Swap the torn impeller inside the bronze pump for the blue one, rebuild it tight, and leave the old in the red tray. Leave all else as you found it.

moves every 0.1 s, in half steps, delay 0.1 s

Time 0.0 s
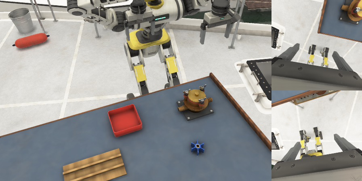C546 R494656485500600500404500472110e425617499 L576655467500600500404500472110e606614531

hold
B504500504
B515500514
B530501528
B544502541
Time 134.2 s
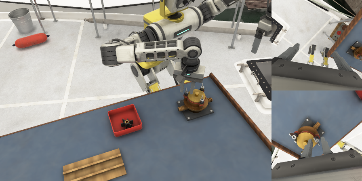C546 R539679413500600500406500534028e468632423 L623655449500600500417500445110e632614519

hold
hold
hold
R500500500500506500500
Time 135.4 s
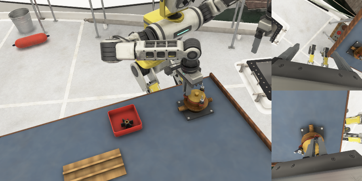C546 R539680413500600500457500590012e468630425 L623655449500600500417500445110e632614519

R500500500500562500500
R500500500500546500500
R500500500500538500500
R500500500500536500500
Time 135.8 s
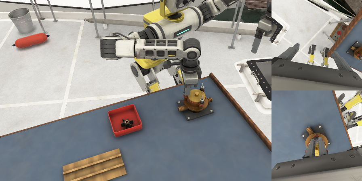C546 R539680413500600500502500600012e468627426 L623655449500600500417500445110e632614519

R500500500500524500500
hold
hold
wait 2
R500500500500504500516
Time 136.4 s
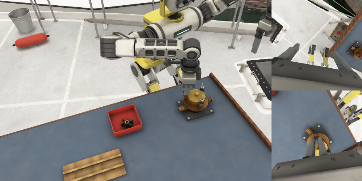C546 R539680413500600500514500599013e468627426 L623655449500600500417500445110e632614519

hold
hold
hold
R500496500
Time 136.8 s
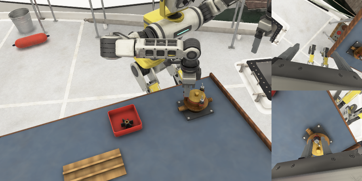C546 R539680413500600500515500599029e468627427 L623655449500600500417500445110e632614519

R500490500
R500478500
R500466500
R507466502500486500500
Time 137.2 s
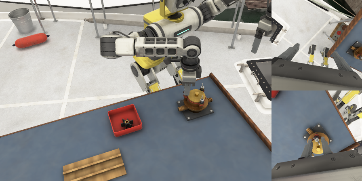C546 R539677413500600500516500599029e468626427 L623655449500600500417500445110e632614519

R516480505500462500500e517488501
R526492508500442500500
R533498510500428500500
R535500510500418500500
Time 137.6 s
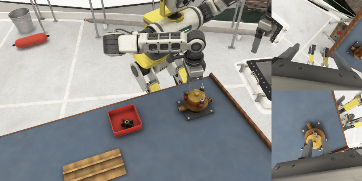C546 R543673414500600500485500599029e471624427 L623655449500600500417500445110e632614519

R535500512500412500500
R535500512500412500500e535502491
R537500511500414500500e535500493
R535500510500422500500e533504491
